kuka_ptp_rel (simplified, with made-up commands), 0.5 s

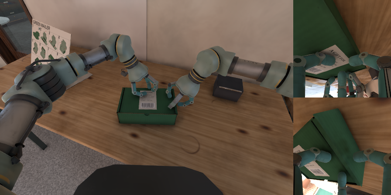R joints 89 37 -93 93 -98 77 0, 532 -98 70, 0 43 -90, -86 -46 -22, 47, tips 0 -31 131, 27 16 132, -27 15 132. L joints 84 18 -80 67 -103 92 19, 587 3 88, -9 -48 -87, 100 -2 -9, 30, tips 0 23 133, 21 -11 133, -20 -11 132. Torso joints 284. Base. Head 2 45. Camera 106 2 523, 71 2 -70, 3 -100 0

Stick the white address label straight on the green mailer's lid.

R: PTP_REL {A1 -0.05, A2 -0.03, A3 -0.02, A4 -0.31, A5 0.11, A6 0.04, A7 -0.32}
R: GRIP(46.9)
R: SET_thumb({thumb_x 0.0, thumb_y 0.7, thumb_z 0.9})
R: SET_middle({middle_x -0.1, middle_y 0.8, middle_z 1.1})
L: PTP_REL {A1 3.30, A2 -2.10, A3 -4.61, A4 0.98, A5 -3.93, A6 2.45, A7 2.88}
L: GRIP(33.7)
L: SET_index({index_x -1.4, index_y 0.3, index_z 0.2})
